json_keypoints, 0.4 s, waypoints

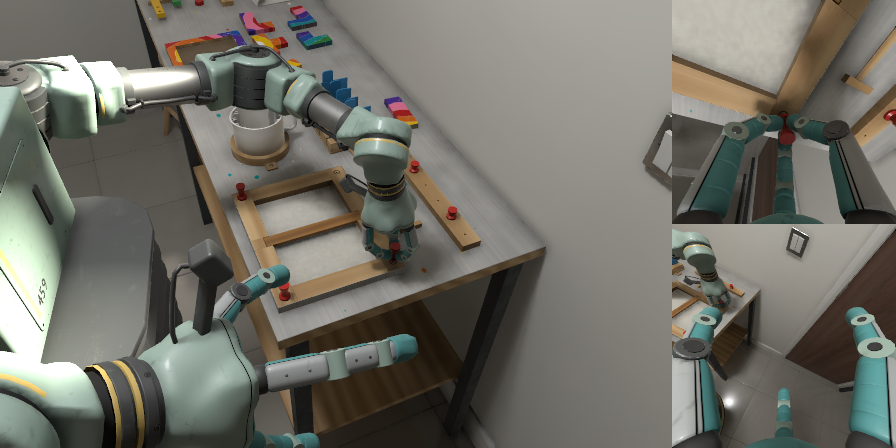R 405 -254 395, 79 39 -48, 36 -92 -16, 142, tips 0 -82 147, 71 41 147, -71 41 147. L 583 139 48, 14 -2 -99, 36 93 3, 7, tips 0 12 146, 8 -5 145, -12 -6 146. Base. Camera 377 -488 790, 11 69 -72, 99 -16 1
{"right": {"points": [310.6, -301.2, 452.5, 376.4, -179.9, 408.6, 434.2, -329.0, 382.2], "thumb": [0.0, -81.8, 146.7], "index": [70.7, 40.8, 146.7], "middle": [-70.7, 40.8, 146.7]}, "left": {"points": [566.1, 141.8, 166.7, 587.9, 152.2, 48.3, 578.1, 126.8, 47.4], "thumb": [0.0, 11.9, 145.8], "index": [7.8, -5.2, 144.9], "middle": [-12.2, -5.6, 145.9]}, "base": [0.0, 0.0, 0.000]}

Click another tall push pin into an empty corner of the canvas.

{"right": {"points": [310.6, -301.1, 452.6, 376.4, -179.9, 408.5, 434.1, -329.1, 382.3]}, "left": {"points": [565.3, 141.8, 161.5, 585.7, 148.9, 43.1, 578.6, 130.2, 42.4], "thumb": [-1.0, -2.1, 137.9], "index": [-3.2, 3.8, 136.9], "middle": [6.2, 5.4, 133.4]}, "base": [0.0, 0.1, 0.000]}
